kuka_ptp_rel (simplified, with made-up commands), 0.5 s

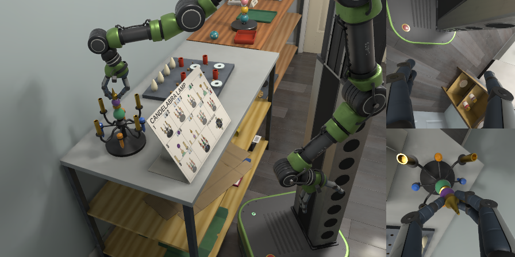R joints 3 49 37 0 -111 -2, 721 -252 1041, 27 0 -96, 96 -2 27, 18, tips 0 -18 145, 12 16 146, -12 17 147. L joints 1 -26 71 -1 -109 -1, 20 222 752, -39 0 -92, -92 0 39, 126, tips 0 75 145, 12 -74 147, -12 -74 147. Torso joints 809. Base. Camera 559 1006 1810, -9 -78 -62, -98 17 -7

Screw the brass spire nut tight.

R: PTP_REL {A1 0.52, A2 -1.68, A3 3.32, A4 18.79, A5 14.77, A6 60.35}
R: GRIP(2.6)
